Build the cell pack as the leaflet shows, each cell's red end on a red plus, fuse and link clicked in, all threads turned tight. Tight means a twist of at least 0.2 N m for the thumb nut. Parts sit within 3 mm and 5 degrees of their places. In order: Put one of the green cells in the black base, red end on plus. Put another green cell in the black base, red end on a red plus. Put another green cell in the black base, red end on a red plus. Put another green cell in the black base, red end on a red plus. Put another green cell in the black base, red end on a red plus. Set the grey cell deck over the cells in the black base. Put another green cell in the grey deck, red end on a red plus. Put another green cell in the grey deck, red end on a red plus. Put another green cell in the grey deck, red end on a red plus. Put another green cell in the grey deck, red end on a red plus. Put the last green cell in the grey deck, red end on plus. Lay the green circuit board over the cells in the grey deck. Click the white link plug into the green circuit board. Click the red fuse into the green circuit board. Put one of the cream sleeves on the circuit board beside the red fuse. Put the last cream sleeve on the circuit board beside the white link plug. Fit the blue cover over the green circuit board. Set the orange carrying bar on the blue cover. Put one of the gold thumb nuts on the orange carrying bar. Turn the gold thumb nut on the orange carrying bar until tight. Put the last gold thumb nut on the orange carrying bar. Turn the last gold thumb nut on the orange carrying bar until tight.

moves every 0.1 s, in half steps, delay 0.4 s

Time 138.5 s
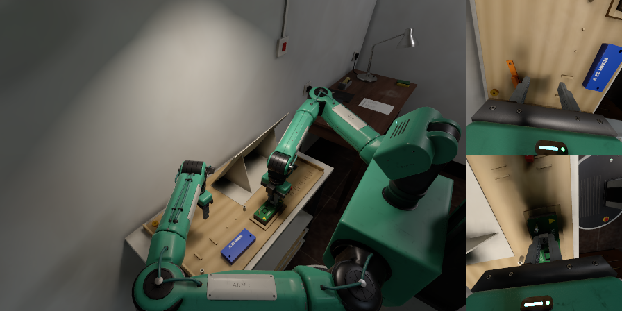C542 R545713409499600501575501434017e598635483 L473701387500600500575500433057e468640294

R501504494
R499504496
R498504494
R497504497
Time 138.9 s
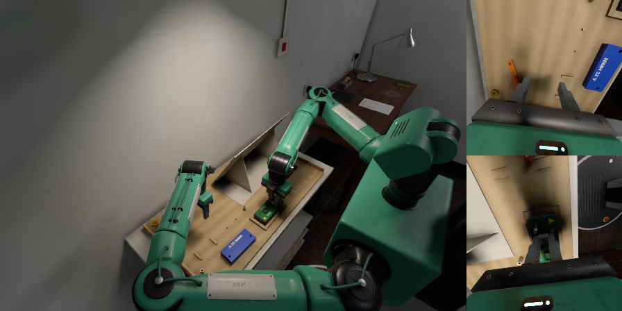C542 R546713409499600501575501434017e597635483 L473701387500600500575500433057e468640295

R497506500
R496504501
R495504504
R497504505
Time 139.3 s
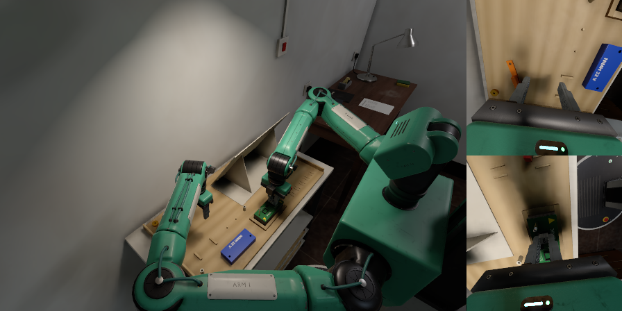C542 R545713409500600501575501434017e596635483 L473701387500600500575500433057e468640295

R497504505
hold
R502504506
R502504506
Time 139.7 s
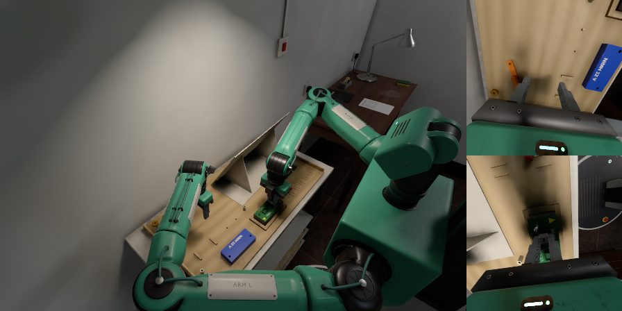C542 R545713409500600501575500434017e596635483 L473701387500600500575500433057e468640295

R504504507
R504504507
R506504508
hold
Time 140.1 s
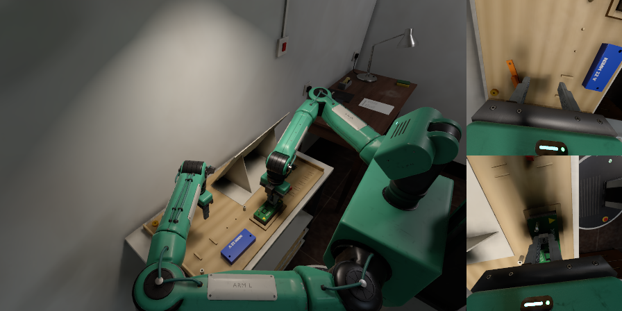C542 R545713409500600500575500434017e597635483 L473701387500600500575500433057e468640294

R505504503
R507506502
R507504502
R510504499
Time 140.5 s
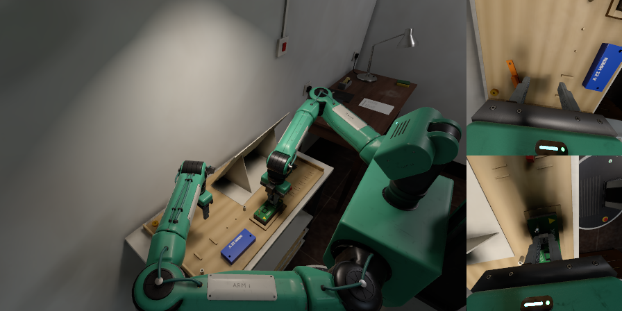C542 R545713410500600500575500434017e598635484 L473701387500600500575500433057e468640294

R512504498
R510506497
R510506497
hold
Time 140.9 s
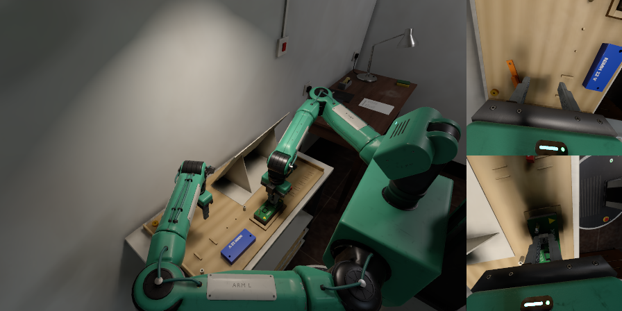C542 R545713410499600500575501434017e598635484 L473701387500600500575500433057e468640295

R507504496
R506504495
hold
R504506492
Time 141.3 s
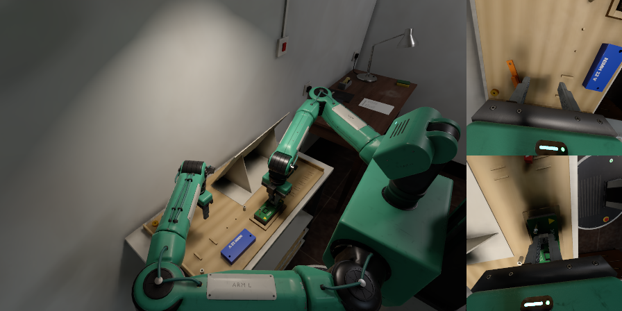C542 R546713409499600501575501434017e598635484 L473701387500600500575500433057e468640294

R502504490
R501504492
R501504492
R501504494497498500500
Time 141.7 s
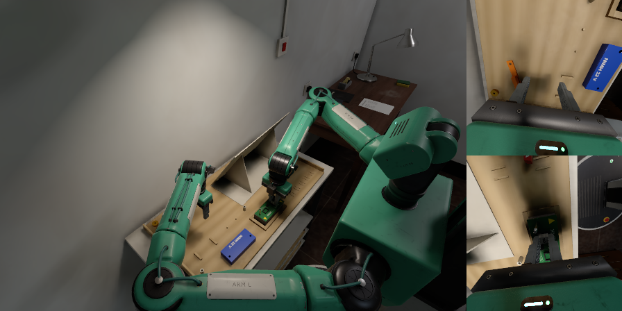C542 R546713409499600501575502434017e597635483 L473701387500600500575500433057e468640295

R500504497
R500504500
R501504502
R500504503
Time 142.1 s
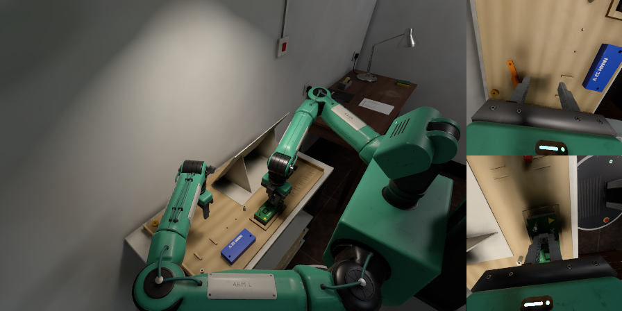C542 R546713409499600502575502434017e596635483 L473701387500600500575500433057e468640295

R500504500500498500500
R499504498
R499504498
R497504500
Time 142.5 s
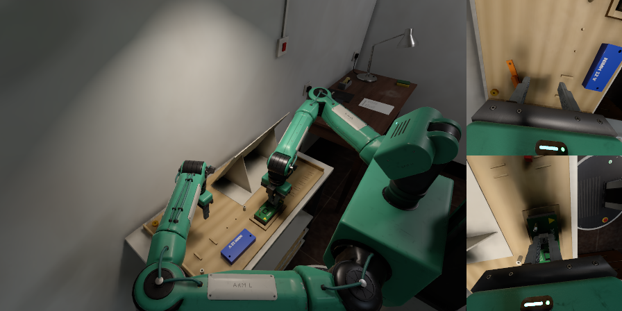C542 R546713409500600501576501434017e597635483 L473701387500600500575500433057e468640294

R494504499
hold
R496504501
hold
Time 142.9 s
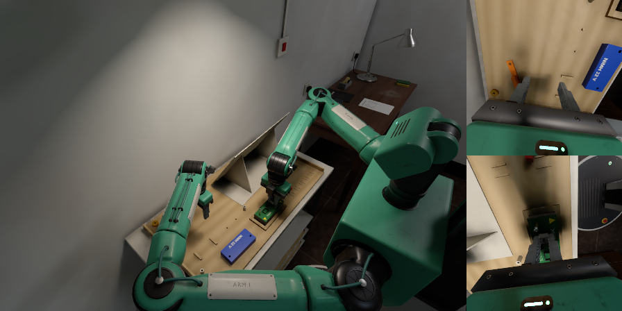C542 R545713409500600501576500435017e597635483 L473701387500600500575500433057e468640295

R497504503
R497504503
R497504505
hold
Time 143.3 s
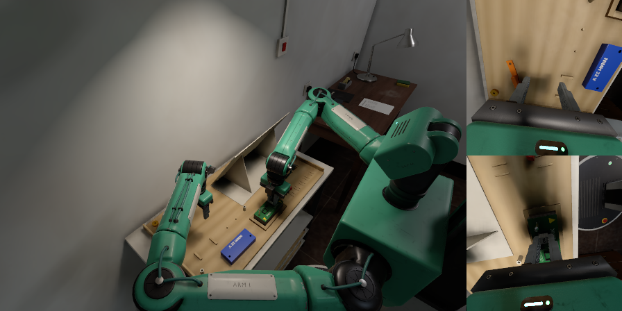C542 R545713409500600501576500435017e596635483 L473701387500600500575500433057e468640295

R498502507
R498504510
R499504511
R500504513
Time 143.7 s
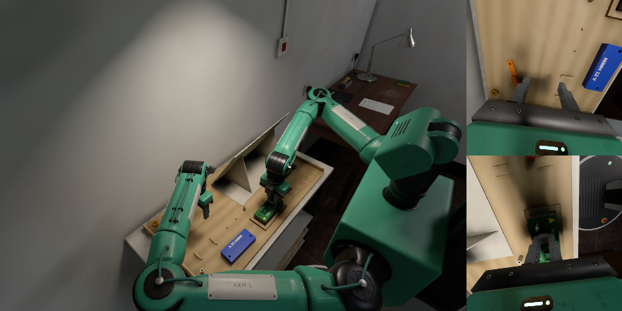C542 R545713409500600500576500435017e597636483 L473701387500600500575500433057e468640295

R501504510
R502504506503502503500
R501504502
R503504500503504500500
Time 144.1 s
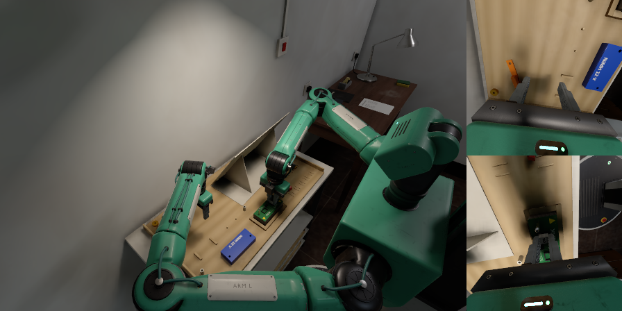C542 R545713409500600499576499435017e598636484 L473701387500600500575500433057e468640294

R503504497
R505504496
hold
R503504497
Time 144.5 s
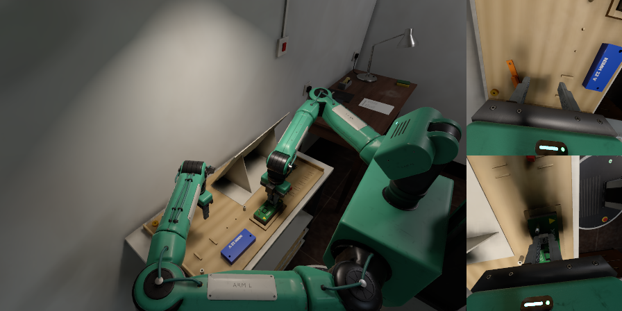C542 R545713410500600500575500434017e598636484 L473701387500600500575500433057e468640295

hold
R504504499
R506504501
hold
R508504501
R510504502500500500500
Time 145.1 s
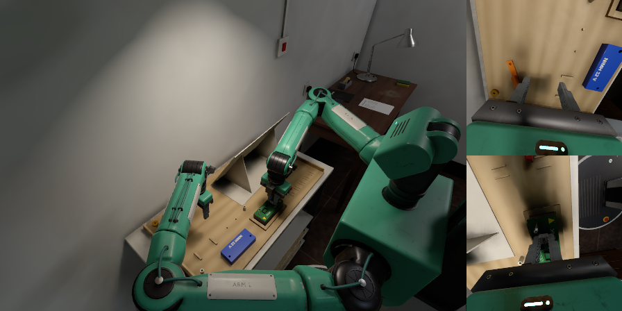C542 R545713409500600501575501433017e597635483 L473701387500600500575500433057e468640295

hold
R508504501
R510504502
hold
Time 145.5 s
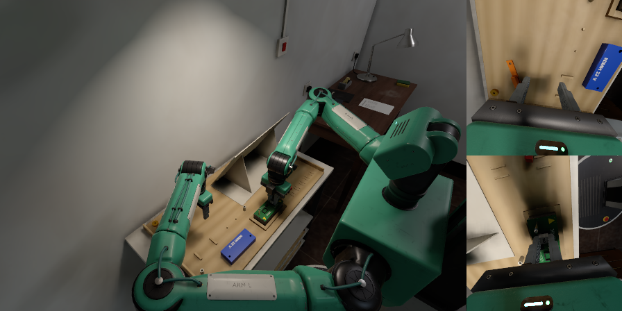C542 R545713409499600501575501433017e598636484 L473701387500600500575500433057e468640294

R510506502
R511506501
R514504501
hold
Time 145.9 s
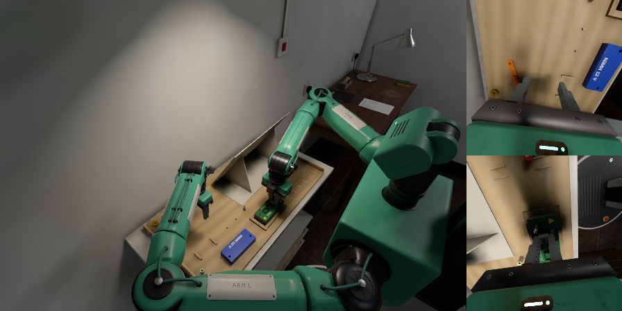C542 R546713409498600500575501434017e598636484 L473701387500600500575500433057e468640294

R511506501
R506506501502498496500
R503506500
R499504498500496497500
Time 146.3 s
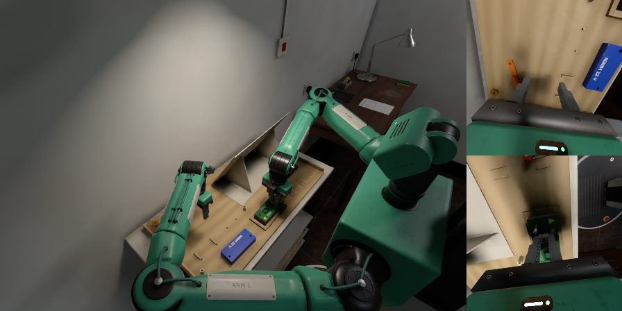C542 R546713409498600500575502434017e599636484 L473701387500600500575500433057e468640294

R497504500
R497506500
R497504500
hold
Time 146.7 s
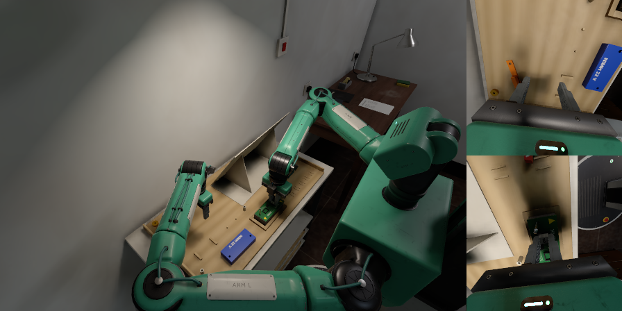C542 R546713409499600501575501434017e598636484 L473701387500600500575500433057e468640295

R500504500
R502504499
R503504497
R503504495
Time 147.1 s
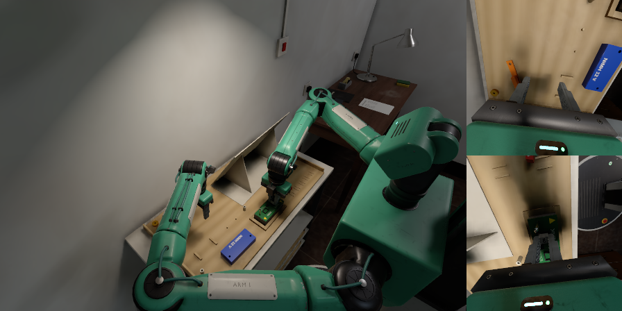C542 R546713409500600501576501435017e597636483 L473701387500600500575500433057e468640295

hold
R503504495
R504504492
hold
R502504490
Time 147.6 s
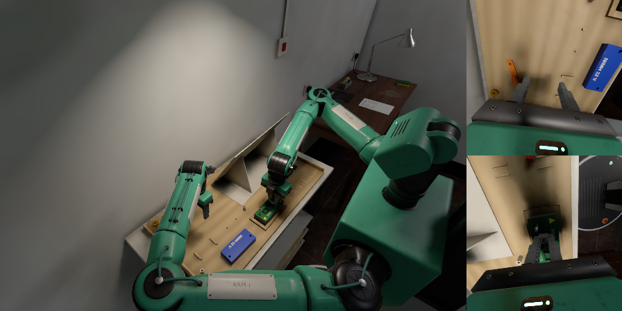C542 R545713409499600501576501435017e597636483 L473701387500600500575500433057e468640295

R501502489
R500504487
hold
R502504493497500500500
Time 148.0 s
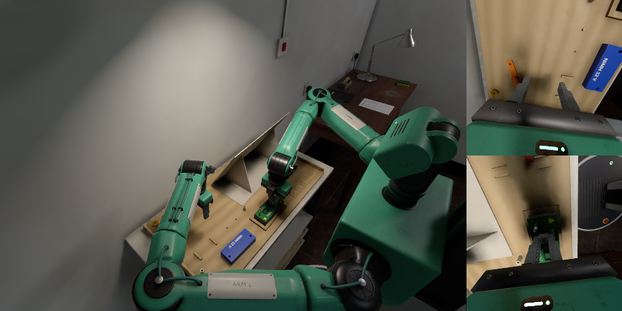C542 R546713409499600502576501435017e596635483 L473701387500600500575500433057e468640295

R502502496496502501500
R502502499
R501504502497502500500
R501504504
